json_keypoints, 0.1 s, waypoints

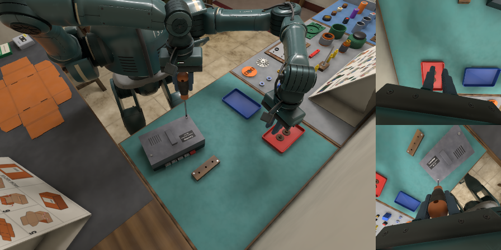R 322 66 218, 1 -1 -100, -40 -91 0, 31. L 512 285 111, 0 0 -100, -100 -9 0, 18. Base. Camera 756 -77 676, -53 18 -83, 39 92 -5
{"right": {"points": [321.0, 67.0, 338.4, 332.7, 89.4, 218.3, 311.8, 42.4, 218.5]}, "left": {"points": [512.3, 284.7, 231.0, 493.2, 283.0, 111.1, 530.9, 286.4, 111.0]}, "base": [0.0, 0.0, 0.000]}

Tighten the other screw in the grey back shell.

{"right": {"points": [321.8, 64.4, 338.3, 319.5, 74.7, 218.4, 325.6, 55.1, 218.3]}, "left": {"points": [512.2, 283.0, 230.7, 493.1, 282.5, 110.7, 530.9, 285.8, 110.7]}, "base": [0.2, 0.0, 0.000]}
